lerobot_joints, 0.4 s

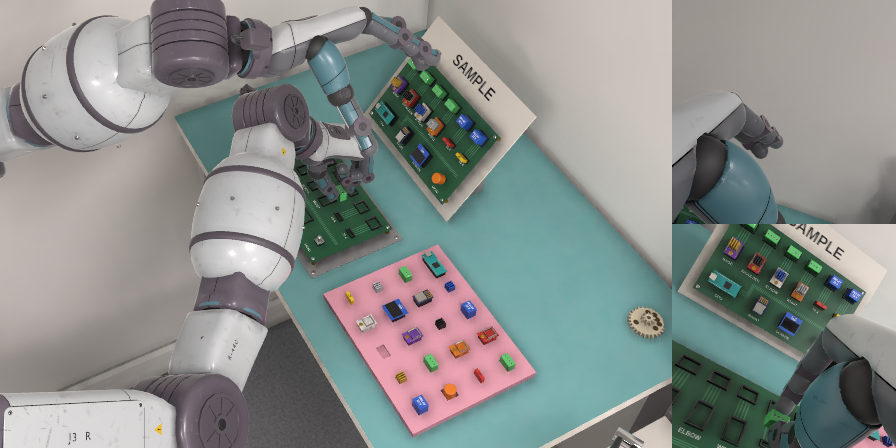R joints 46 15 -33 78 1 -83 55, 826 -162 894, 1 -1 -100, 88 -48 1, 0, tips 21 43 153, 24 72 154, 8 55 87. L joints 62 -1 -50 97 15 -70 83, 709 -326 1266, 22 -72 -66, -97 -10 -21, 119, tips 21 14 152, 30 -130 154, 6 -130 154. Torso joints 569. Base. Camera 35 -747 1988, 51 38 -77, 60 -80 0
{"right_j1.pos": 45.8, "right_j2.pos": 14.6, "right_j3.pos": -33.1, "right_j4.pos": 77.5, "right_j5.pos": 0.5, "right_j6.pos": -83.1, "right_j7.pos": 54.9, "right_grip.pos": 0, "right_thumb_x.pos": 21.3, "right_thumb_y.pos": 43.0, "right_thumb_z.pos": 152.9, "right_index_x.pos": 24.1, "right_index_y.pos": 72.5, "right_index_z.pos": 154.5, "right_middle_x.pos": 8.5, "right_middle_y.pos": 54.5, "right_middle_z.pos": 87.3, "left_j1.pos": 61.6, "left_j2.pos": -1.3, "left_j3.pos": -49.7, "left_j4.pos": 97.0, "left_j5.pos": 14.7, "left_j6.pos": -70.2, "left_j7.pos": 82.6, "left_grip.pos": 100, "left_thumb_x.pos": 21.4, "left_thumb_y.pos": 13.5, "left_thumb_z.pos": 151.9, "left_index_x.pos": 29.9, "left_index_y.pos": -129.6, "left_index_z.pos": 153.6, "left_middle_x.pos": 5.8, "left_middle_y.pos": -130.1, "left_middle_z.pos": 154.5, "t1.pos": 568.5, "forward.pos": 0.0, "left.pos": 0.0, "turn_left.pos": 0.0}

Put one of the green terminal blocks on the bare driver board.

{"right_j1.pos": 53.6, "right_j2.pos": 5.5, "right_j3.pos": -35.0, "right_j4.pos": 61.3, "right_j5.pos": -3.0, "right_j6.pos": -78.0, "right_j7.pos": 56.8, "right_grip.pos": 0, "right_thumb_x.pos": 21.5, "right_thumb_y.pos": 44.4, "right_thumb_z.pos": 152.3, "right_index_x.pos": 24.0, "right_index_y.pos": 71.2, "right_index_z.pos": 154.6, "right_middle_x.pos": 8.4, "right_middle_y.pos": 54.4, "right_middle_z.pos": 87.7, "left_j1.pos": 61.6, "left_j2.pos": -1.2, "left_j3.pos": -49.6, "left_j4.pos": 97.0, "left_j5.pos": 14.8, "left_j6.pos": -70.1, "left_j7.pos": 82.6, "left_grip.pos": 100, "left_thumb_x.pos": 21.3, "left_thumb_y.pos": 13.5, "left_thumb_z.pos": 151.9, "left_index_x.pos": 30.0, "left_index_y.pos": -129.5, "left_index_z.pos": 153.6, "left_middle_x.pos": 5.8, "left_middle_y.pos": -130.1, "left_middle_z.pos": 154.5, "t1.pos": 568.5, "forward.pos": 0.1, "left.pos": 0.0, "turn_left.pos": 0.0}
